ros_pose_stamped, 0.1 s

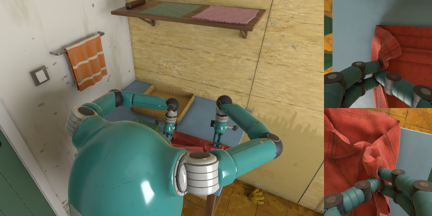R 447 -181 882, -24 -3 -97, -95 -22 24, 0, tips 0 -5 143, 12 8 146, -12 9 146. L 374 66 834, -27 -1 -96, 96 10 -27, 0, tips 0 5 142, 12 -5 144, -12 -5 144. Base. Camera -355 -358 1718, 68 42 -60, 50 -87 -4
right_pose: {position: {x: 0.4474, y: -0.1808, z: 0.8819}, orientation: {x: 0.776, y: -0.619, z: -0.083, w: 0.087}}
right_gripper: {position: 0.0000}
right_thumb: {thumb_x: 0.0000, thumb_y: -0.0048, thumb_z: 0.1428}
right_index: {index_x: 0.0115, index_y: 0.0076, index_z: 0.1461}
right_middle: {middle_x: -0.0115, middle_y: 0.0091, middle_z: 0.1459}
left_pose: {position: {x: 0.3740, y: 0.0665, z: 0.8339}, orientation: {x: -0.664, y: -0.735, z: 0.094, w: 0.097}}
left_gripper: {position: 0.0000}
left_thumb: {thumb_x: 0.0000, thumb_y: 0.0048, thumb_z: 0.1423}
left_index: {index_x: 0.0115, index_y: -0.0051, index_z: 0.1441}
left_middle: {middle_x: -0.0115, middle_y: -0.0045, middle_z: 0.1438}
base: {forward: 0.0000, left: 0.0000, turn_left: 0.000}

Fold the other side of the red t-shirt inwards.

right_pose: {position: {x: 0.4680, y: -0.1793, z: 0.8687}, orientation: {x: 0.792, y: -0.596, z: -0.099, w: 0.089}}
right_thumb: {thumb_x: 0.0000, thumb_y: 0.0046, thumb_z: 0.1384}
right_index: {index_x: 0.0115, index_y: -0.0031, index_z: 0.1415}
right_middle: {middle_x: -0.0115, middle_y: -0.0017, middle_z: 0.1409}
left_pose: {position: {x: 0.3817, y: 0.0674, z: 0.8278}, orientation: {x: -0.661, y: -0.733, z: 0.107, w: 0.115}}
left_thumb: {thumb_x: 0.0000, thumb_y: -0.0189, thumb_z: 0.1262}
left_index: {index_x: 0.0115, index_y: 0.0142, index_z: 0.1338}
left_middle: {middle_x: -0.0115, middle_y: 0.0143, middle_z: 0.1338}
base: {forward: -0.0001, left: 0.0001, turn_left: 0.000}
